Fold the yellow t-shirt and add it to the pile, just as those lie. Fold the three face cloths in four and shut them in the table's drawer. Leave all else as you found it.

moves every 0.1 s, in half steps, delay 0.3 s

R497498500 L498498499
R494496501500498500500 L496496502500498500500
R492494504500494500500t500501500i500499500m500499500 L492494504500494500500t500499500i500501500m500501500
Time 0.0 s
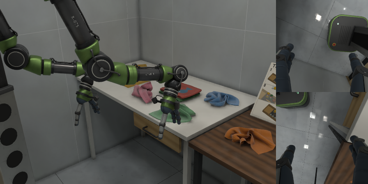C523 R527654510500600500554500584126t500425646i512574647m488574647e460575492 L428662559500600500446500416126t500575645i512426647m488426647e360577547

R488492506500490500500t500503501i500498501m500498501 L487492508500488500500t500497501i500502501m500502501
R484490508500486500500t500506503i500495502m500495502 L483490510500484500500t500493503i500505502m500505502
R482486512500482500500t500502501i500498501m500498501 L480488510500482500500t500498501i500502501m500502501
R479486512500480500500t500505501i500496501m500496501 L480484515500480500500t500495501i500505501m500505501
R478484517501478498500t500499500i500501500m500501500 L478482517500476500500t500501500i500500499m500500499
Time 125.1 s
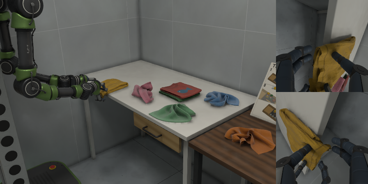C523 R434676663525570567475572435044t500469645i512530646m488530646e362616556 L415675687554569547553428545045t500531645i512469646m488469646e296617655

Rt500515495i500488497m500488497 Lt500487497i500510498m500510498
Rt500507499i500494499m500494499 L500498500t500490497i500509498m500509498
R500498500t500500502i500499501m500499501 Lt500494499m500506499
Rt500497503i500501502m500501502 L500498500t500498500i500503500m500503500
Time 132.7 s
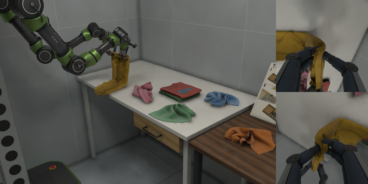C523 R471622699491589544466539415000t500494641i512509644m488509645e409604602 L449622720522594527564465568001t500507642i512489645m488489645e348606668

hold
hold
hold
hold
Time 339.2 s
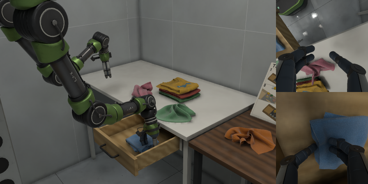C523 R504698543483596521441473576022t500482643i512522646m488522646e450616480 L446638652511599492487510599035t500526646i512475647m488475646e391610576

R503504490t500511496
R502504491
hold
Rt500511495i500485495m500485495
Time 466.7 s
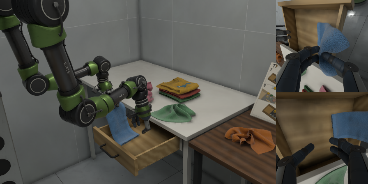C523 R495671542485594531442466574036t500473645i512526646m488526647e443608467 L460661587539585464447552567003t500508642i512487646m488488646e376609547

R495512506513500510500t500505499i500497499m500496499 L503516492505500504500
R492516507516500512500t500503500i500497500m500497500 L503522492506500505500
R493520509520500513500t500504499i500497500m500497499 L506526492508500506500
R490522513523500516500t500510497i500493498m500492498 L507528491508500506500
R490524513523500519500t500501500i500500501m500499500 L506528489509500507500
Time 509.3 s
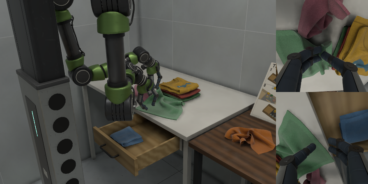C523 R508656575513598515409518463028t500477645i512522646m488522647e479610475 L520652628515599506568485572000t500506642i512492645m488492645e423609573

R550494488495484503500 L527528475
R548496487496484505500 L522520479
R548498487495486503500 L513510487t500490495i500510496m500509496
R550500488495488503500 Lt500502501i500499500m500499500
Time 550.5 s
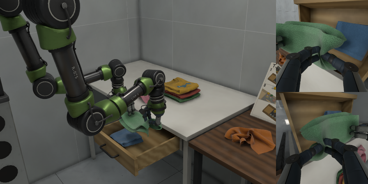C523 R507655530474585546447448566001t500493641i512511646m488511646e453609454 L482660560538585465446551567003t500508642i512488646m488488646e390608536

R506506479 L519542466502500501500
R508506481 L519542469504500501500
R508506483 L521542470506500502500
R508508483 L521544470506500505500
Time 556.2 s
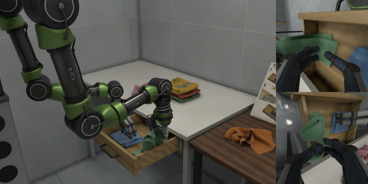C523 R513661519474585546447448566001t500493641i512511646m488511646e451609451 L484679537544574450454567558011t500514644i512486646m488486646e385609533

L515540458t500497499i500503499m500503499
L515546461t500502501i500499501m500499501
L511546470t500501501
L505544484i500499501m500499501
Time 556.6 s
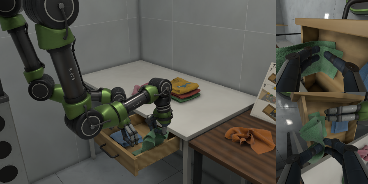C523 R513661519474585546447448566001t500493641i512511646m488511646e451609451 L486685528541576450453565560008t500513644i512488646m488488646e389609532

L501536493
L498526499
R497500500 L496514502
R497502500498500499500 L495506506
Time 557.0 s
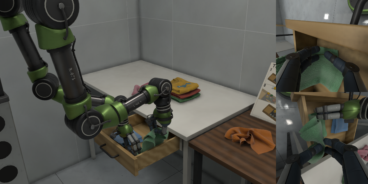C523 R513661519474585546447448566001t500493641i512511646m488511646e451609451 L489693522541576450452565560010t500514645i512487647m488487647e394608532

R497506500497500498500 L490502510
R497508500 L486500514t500502501
R497508500495500496500 L484500518t500503501
R497508500497500495500 L484500520
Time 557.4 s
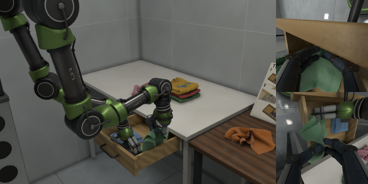C523 R513661519474585545447448567001t500493641i512511646m488511646e451609451 L488697522541576450452565559009t500512645i512487647m488487647e395607532

R497510500495500493500 L484500520t500504501
R497510500495500496500 L484500520t500504502
R500510500495500496500 L484500520t500505502
R500510500495500496500 L484500520
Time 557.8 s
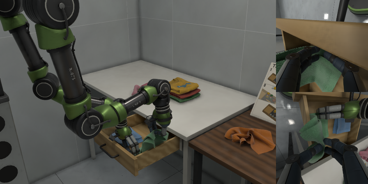C523 R513663519476587543445451568001t500493641i512511646m488511646e451609451 L486697525541576450452565559008t500512645i512487647m488487647e393608532

R497512500495500496500 L483500522
R497510500495500496500 L483500522
R497510500495500496500 L484502520t500505502
R497508500495502496500 L486502517t500506502
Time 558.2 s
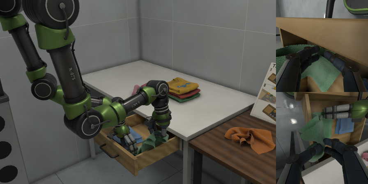C523 R513665519478589541444454569001t500493641i512511646m488511646e451609451 L484697529541576450452565559009t500513645i512487647m488487647e391608533

R497508500 L489500514
R500504500497500498500 L490500510
R500502500
L496502502t500506501
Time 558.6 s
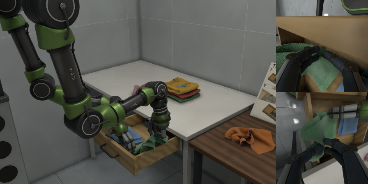C523 R512667519480590538443458571001t500493641i512511646m488510646e451609451 L481697533541576450452565559009t500513645i512487647m488487647e389609533

hold
Lt500507501
hold
Lt500506502
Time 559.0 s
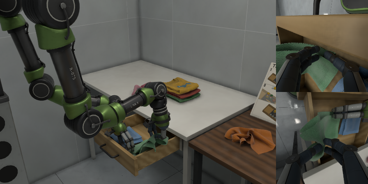C523 R513668519481591537443459571001t500493641i512511646m488510646e451609452 L480697534541576450452565559010t500513645i512487647m488487647e388609533

R497504500500502497500
R496510499497504495500
R493516499492506494500
R491520498491506493500
R489522501489506491500 Lt500506503
R489522501487506490500t500516492
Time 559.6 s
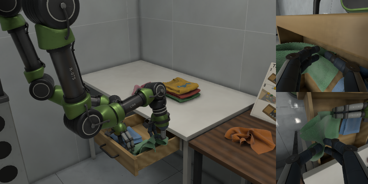C523 R512669519482591536443460572001t500493641i512511646m488510646e450609451 L480697534541576450452565559010t500514645i512487647m488487647e388609533

R489518504487506490500
R489516504486506492500
R488516506486506492500
R488514509487506490500
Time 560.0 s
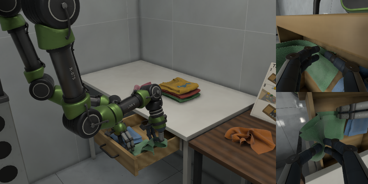C523 R511673519488594531444468577001t500493642i512511646m488510646e450609452 L480697534541576450452565559010t500514646i512487647m488487647e388609533

R488510509491504493500
R491506505494504495500
Lt500507501
hold
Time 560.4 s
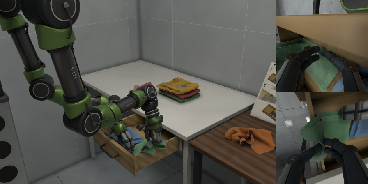C523 R509676520495597523446478581001t500493642i512511646m488510646e450609454 L480697534541576450452565559010t500514646i512487647m488487647e388609533

hold
hold
hold
R496500502498500499500
R496502505 L496500499t500507502
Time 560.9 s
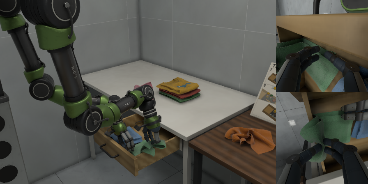C523 R508677521497598520447482583001t500493642i512511646m488510646e450609455 L480697534541576450452565559010t500514645i512487647m488487647e388609533

R494506508496500499500 L496490499
R493506509496500499500 L496476499t500508502i500498500m500498500
R491508508495500496500 L497460500502500501500
R491506508 L497446508t500505501i500497500m500497500
R490506510497500498500 L489436524506498499500t500498499
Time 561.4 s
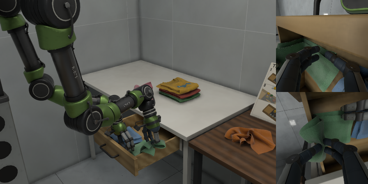C523 R508678522498598519446483583001t500492642i512511646m488510646e450609456 L480696534541576450452565559012t500516646i512487647m488487647e388609533

R491506511497500498500 L477432543507498501500i500497500m500497500
R494506508497500498500 L469432562507496501500
R495506506497500498500 L466434572507496501500t500499499i500498500m500498500
R493506505497500498500 L467438574509498502500
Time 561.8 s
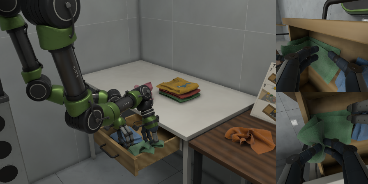C523 R507679523499599517446485583001t500492642i512511646m488510646e451609457 L480689535541577451452564560021t500523647i512485647m488485647e384610532

R494506508495500496500 L471442572510498503500t500501500i500498500m500498500
R491508511491500495500 L474446571511498506500t500501500i500499500m500499500
R489512514488500493500 L477448574512498507500t500501500i500499500m500499500
R488514519486500492500m500484493 L479450578512500507500i500499500m500499500
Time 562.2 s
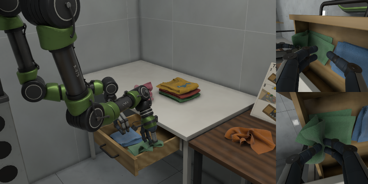C523 R506681525501599514446488583001t500492642i512510646m488510646e451608459 L473676549541580456450560562020t500519646i512482647m488482647e379610532

R488516519486500492500i500484493 L480452581511500506500t500501500
R488514519487500490500 L480454584511500506500i500499500m500499500
R486514517487500490500 L483456583509498507500t500501500i500499500m500499500
R486514517487500490500 L485462577509498507500t500501500m500499500
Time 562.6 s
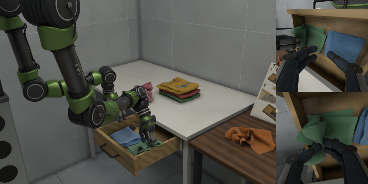C523 R504683527504600508445496584001t500492642i512510646m488510645e452607463 L469666562539584462447554566023t500520646i512481647m488481647e380610533

R486514517486500492500 L488470567509500507500
R488512516486500492500 L489480553509500505500
R488510516488500493500 L492486539
R490508513491500493500 L495492522
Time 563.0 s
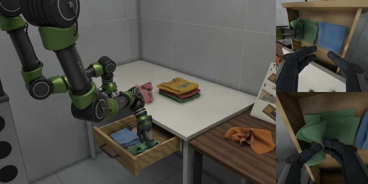C523 R502686531510599499445506584001t500492642i512510646m488509645e453605470 L466658578536588467445548568025t500521646i512480647m488480647e384609537

R493504509492500494500 L498494509502500501500
R495502503t500512494i500489495m500490495
Rt500501500i500498499m500499499 L500498497
Rt500493503i500504501m500505501
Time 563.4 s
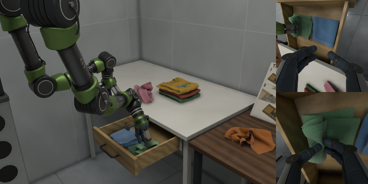C523 R500688533515598492446515583001t500492643i512510645m488509645e454603478 L464656586534589471444544570025t500522646i512480647m488479647e386609539

Rt500492503i500505501m500505501
Rt500492502i500505501m500505501
Rt500493501i500506501m500505501
R499498502t500496500m500504500
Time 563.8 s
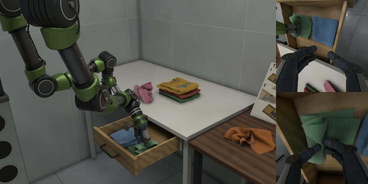C523 R500688534517598489446518582005t500490644i512511646m488512646e454602480 L464655586533590471444544570025t500522646i512480647m488479647e387609539

R498496503t500497500i500504500m500504500
Rt500496500i500505500m500505500
R496496502t500497500
R496496502t500494500i500506500m500506500
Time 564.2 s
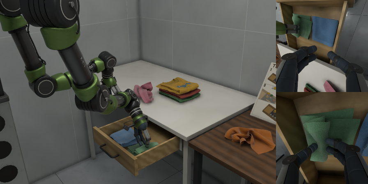C523 R500688534517598490446518582019t500481646i512517647m488517647e455602480 L464655586533590471444544570025t500522646i512480647m488479647e387609539

R495494503t500497500i500503500m500503500
R495496503t500493500i500507500m500507500
R498494503t500497500i500503500m500503500
R499488502502500501500t500496500i500505500m500505500
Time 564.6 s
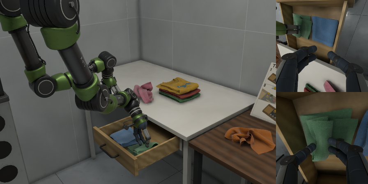C523 R499688535517598490446518582028t500477646i512522647m488522647e454601481 L464655586533590471444544570025t500522646i512480647m488479647e387609539

R498478499505500504500t500497500
R500466497508500506500t500497500i500503500m500503500
R501456496512500507500
R502454494514498508500
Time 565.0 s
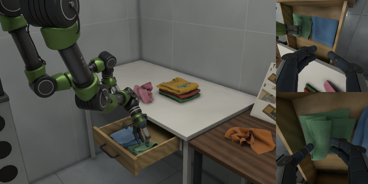C523 R499687536517598490446518582038t500472646i512527647m488527647e454601481 L464655586533590471444544570025t500522646i512480647m488479647e387609539

R502454494517496511500
R503456492516496512500
R506458492517494514500t500501500i500499500m500499500
R507460491519494512500
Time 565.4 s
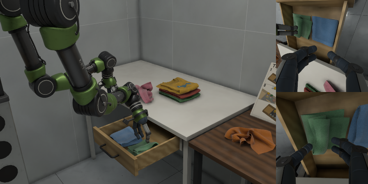C523 R499680536512599496445510583044t500469646i512530647m488530647e453604474 L464655586533590471444544570025t500522646i512480647m488479647e387609539

R511464489519494512500t500502499i500498499
R512468484517494511500t500501500
R515470484516494512500t500501500m500499500
R515476484516494512500
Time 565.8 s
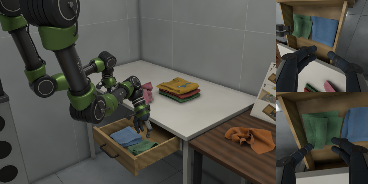C523 R500672535504600508442496582044t500469646i512530647m488530647e452607467 L464655586533590471444544570025t500522646i512480647m488479647e387609539

R517482485514496511500
R513488487514496508500
R510492490511498506500
hold
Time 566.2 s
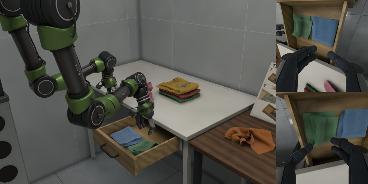C523 R502667533496598518440483578041t500470646i512528646m488529647e452608461 L464655586533590471444544570025t500522646i512480647m488479647e387609539

R501498496
hold
hold
hold
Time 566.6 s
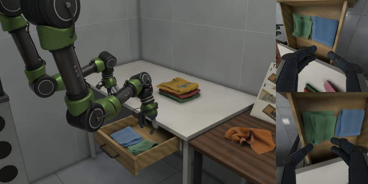C523 R504665531491597524440475576041t500470646i512528646m488529647e451608458 L465655586533590471444544570025t500522646i512480647m488479647e387609539

hold
R496504502498498499500t500499500i500502501m500501500
R492512504t500496500i500504501m500504500
R485520509496500499500t500495500i500506500m500505500
R483528512494500498500t500497500i500503500m500503500
R482534514492500497500t500492500i500508500m500508500
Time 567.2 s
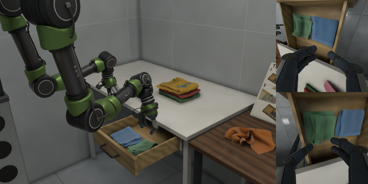C523 R504666531491597524440476576041t500470646i512528646m488529647e451608458 L465655586533590471444544570025t500522646i512480647m488479647e387609539

R482538514491500498500t500496500i500503500m500504500
R481540511490500497500t500490500i500510500m500510500
R485542509490500497500t500497500i500503500m500503500
R487542507491498495500t500490500i500511500m500510500
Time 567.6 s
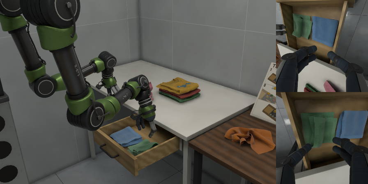C523 R501670533492598521439479576051t500465646i512534647m488534647e452608460 L465655586533590471444544570025t500522646i512480647m488479647e387609539

R492542507492498497500t500497500i500504500m500504500
R494544501494498498500t500492500i500509500m500509500
R497544500
R498542499t500495500
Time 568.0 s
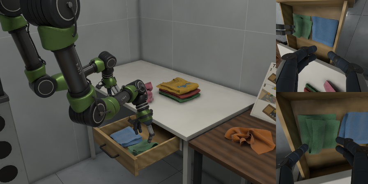C523 R499678535494599514438485577067t500457646i512541647m488541647e453607465 L465655586533590471444544570025t500522646i512480647m488479647e387609539

R500538497
R500530497
R500520497
R500510497
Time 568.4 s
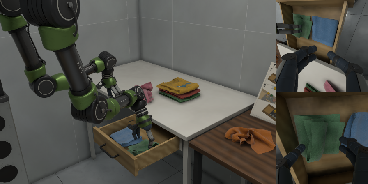C523 R498687536495599511438488577082t500450646i512549647m488549647e454606468 L465655586533590471444544570025t500522646i512480647m488479647e387609539

R500504497
hold
hold
hold
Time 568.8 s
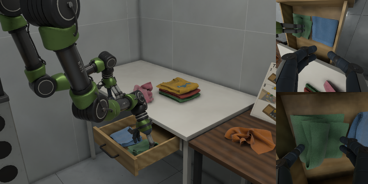C523 R498691535495599512438488577083t500449646i512550647m488550647e454606469 L465655586533590471444544570025t500522646i512480647m488479647e387609539

R496500505
R494500508
R489500511
R486502514
R482502519
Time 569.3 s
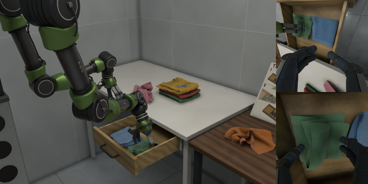C523 R498691535495599512438488577083t500449646i512550647m488550647e454606469 L464655586533590471444544570025t500522646i512480647m488479647e387609539

R480502522
R476500527
R474500530
R471498533
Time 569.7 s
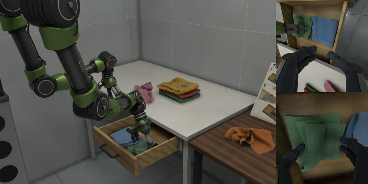C523 R496692538495599512438488577084t500449646i512550647m488550647e454605471 L465655586533590471444544570025t500522646i512480647m488479647e387609539

R470496535503500502500
R469492536505500504500
R469488536506500505500
R467480538506500505500
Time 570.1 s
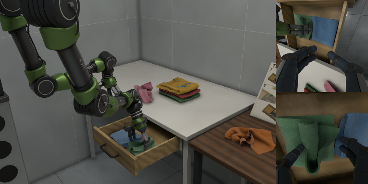C523 R492692544495599512438488577084t500449646i512550647m488550647e454603476 L465655586533590471444544570025t500522646i512480647m488479647e387609539

R467478538506500505500
R474472530506500505500t500504500i500498500m500498500
R482468519505500504500t500503500
R493458505505500504500t500504500i500497500m500497500
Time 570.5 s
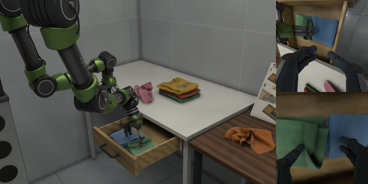C523 R487691550493599514438485577084t500449646i512550647m488550647e454602479 L464655586533590471444544570025t500522646i512480647m488479647e387609539

R500450497t500512499i500490499m500490499
R505446491t500503500i500496500m500496500
R507446488502500501500t500505500i500496500m500496500
R510454487503500502500t500499500
